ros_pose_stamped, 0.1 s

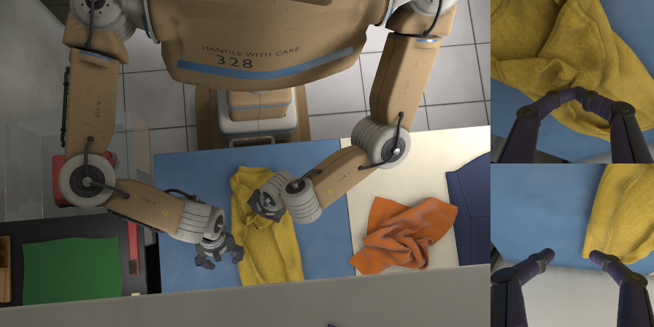R 513 -134 913, 49 9 -87, -16 99 1, 44, tips 0 -31 146, 0 30 147. L 393 -25 864, 19 -15 -97, 61 79 0, 0, tips 0 7 143, 0 -2 141. Base. Camera 395 -70 1972, -12 1 -99, 8 100 0
right_pose: {position: {x: 0.5130, y: -0.1343, z: 0.9134}, orientation: {x: -0.076, y: 0.964, z: 0.024, w: 0.255}}
right_gripper: {position: 0.0438}
right_thumb: {thumb_x: 0.0000, thumb_y: -0.0306, thumb_z: 0.1458}
right_index: {index_x: 0.0000, index_y: 0.0297, index_z: 0.1467}
left_pose: {position: {x: 0.3934, y: -0.0249, z: 0.8640}, orientation: {x: 0.319, y: 0.939, z: -0.042, w: 0.118}}
left_gripper: {position: 0.0000}
left_thumb: {thumb_x: 0.0000, thumb_y: 0.0074, thumb_z: 0.1429}
left_index: {index_x: 0.0000, index_y: -0.0021, index_z: 0.1409}
base: {forward: 0.0000, left: 0.0000, turn_left: 0.000}

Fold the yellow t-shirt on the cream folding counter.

right_thumb: {thumb_x: 0.0000, thumb_y: -0.0299, thumb_z: 0.1458}
right_index: {index_x: 0.0000, index_y: 0.0291, index_z: 0.1466}
left_pose: {position: {x: 0.3936, y: -0.0212, z: 0.8639}, orientation: {x: 0.308, y: 0.944, z: -0.036, w: 0.113}}
left_thumb: {thumb_x: 0.0000, thumb_y: 0.0094, thumb_z: 0.1459}
left_index: {index_x: 0.0000, index_y: -0.0071, index_z: 0.1469}
base: {forward: 0.0002, left: 0.0000, turn_left: 0.000}
